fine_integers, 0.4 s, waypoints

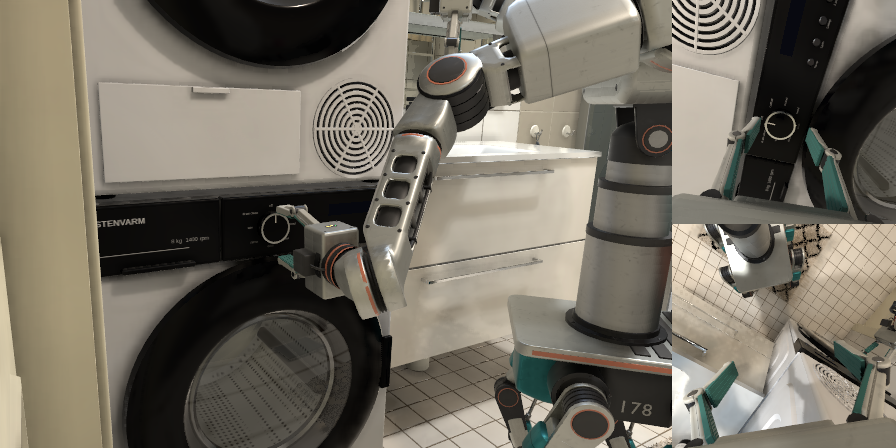R 414 63 1060, 0 0 -100, 0 100 0, 144. L 652 355 787, 70 -71 -1, -3 -2 -100, 76. Camera 369 1180 1014, 23 -95 -23, -97 -24 3
41393,6321,106030,7,-31404,-4,14387,65229,35513,78693,-7636,17744,-17850,7583

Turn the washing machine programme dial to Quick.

41398,6317,106043,5,-31404,-2,14393,67986,33354,79247,-7862,17508,-17942,7582
